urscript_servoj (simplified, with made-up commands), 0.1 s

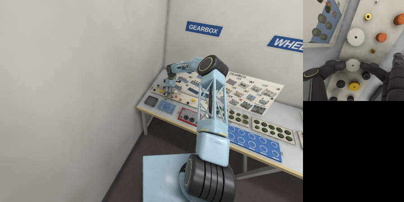R joints 21 73 36 68 -43 54 -150, 880 -28 8, -4 0 -100, -99 15 4, 36, tips 0 -32 158, 30 117 164, 0 27 160, -30 116 164. Torso joints 600. Base. Camera 16 200 931, 63 -3 -78, -5 -100 0
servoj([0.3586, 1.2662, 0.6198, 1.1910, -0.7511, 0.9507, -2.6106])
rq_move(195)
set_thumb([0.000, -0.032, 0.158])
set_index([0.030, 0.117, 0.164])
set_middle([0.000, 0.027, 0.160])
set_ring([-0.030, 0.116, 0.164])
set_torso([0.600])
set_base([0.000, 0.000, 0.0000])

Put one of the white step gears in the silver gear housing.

servoj([0.3783, 1.2220, 0.6330, 1.2369, -0.7481, 0.9580, -2.5935])
rq_move(220)
set_thumb([0.000, -0.029, 0.157])
set_index([0.030, 0.115, 0.166])
set_middle([0.000, 0.023, 0.158])
set_ring([-0.030, 0.113, 0.166])
set_base([0.000, 0.000, -0.0001])
